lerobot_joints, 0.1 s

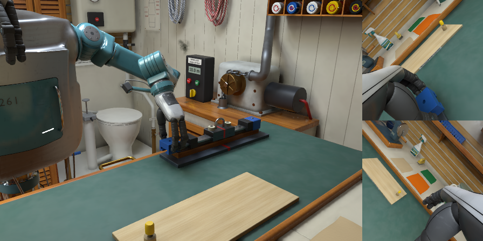R joints 135 40 -78 124 94 -100 84, 409 -129 326, 0 0 -100, 100 0 0, 96, tips 15 -12 123, 21 106 124, 4 106 125. L joints 45 56 -36 132 45 -84 43, 469 231 58, 0 0 -100, -98 21 0, 38, tips 15 -17 124, 24 -71 126, 6 -71 125. Torso joints 239. Camera 1001 -343 391, -62 72 -32, 75 66 1
{"right_j1.pos": 135.0, "right_j2.pos": 40.2, "right_j3.pos": -77.7, "right_j4.pos": 124.0, "right_j5.pos": 94.2, "right_j6.pos": -99.9, "right_j7.pos": 84.0, "right_grip.pos": 100, "right_thumb_x.pos": 15.0, "right_thumb_y.pos": -12.0, "right_thumb_z.pos": 123.1, "right_index_x.pos": 21.2, "right_index_y.pos": 105.6, "right_index_z.pos": 124.3, "right_middle_x.pos": 4.0, "right_middle_y.pos": 106.3, "right_middle_z.pos": 125.3, "left_j1.pos": 45.3, "left_j2.pos": 55.7, "left_j3.pos": -36.2, "left_j4.pos": 132.1, "left_j5.pos": 44.7, "left_j6.pos": -83.8, "left_j7.pos": 43.0, "left_grip.pos": 40, "left_thumb_x.pos": 15.2, "left_thumb_y.pos": -17.2, "left_thumb_z.pos": 124.3, "left_index_x.pos": 23.7, "left_index_y.pos": -70.8, "left_index_z.pos": 125.6, "left_middle_x.pos": 6.2, "left_middle_y.pos": -70.6, "left_middle_z.pos": 125.5, "t1.pos": 238.8}

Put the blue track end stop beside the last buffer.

{"right_j1.pos": 135.0, "right_j2.pos": 40.2, "right_j3.pos": -77.7, "right_j4.pos": 124.0, "right_j5.pos": 94.2, "right_j6.pos": -99.9, "right_j7.pos": 84.0, "right_grip.pos": 100, "right_thumb_x.pos": 15.0, "right_thumb_y.pos": -12.0, "right_thumb_z.pos": 123.1, "right_index_x.pos": 21.2, "right_index_y.pos": 105.6, "right_index_z.pos": 124.3, "right_middle_x.pos": 4.0, "right_middle_y.pos": 106.3, "right_middle_z.pos": 125.3, "left_j1.pos": 44.5, "left_j2.pos": 57.4, "left_j3.pos": -35.2, "left_j4.pos": 131.6, "left_j5.pos": 45.8, "left_j6.pos": -82.3, "left_j7.pos": 42.1, "left_grip.pos": 25, "left_thumb_x.pos": 17.1, "left_thumb_y.pos": -39.1, "left_thumb_z.pos": 120.2, "left_index_x.pos": 22.6, "left_index_y.pos": -60.2, "left_index_z.pos": 123.3, "left_middle_x.pos": 5.7, "left_middle_y.pos": -59.7, "left_middle_z.pos": 122.0, "t1.pos": 238.8}
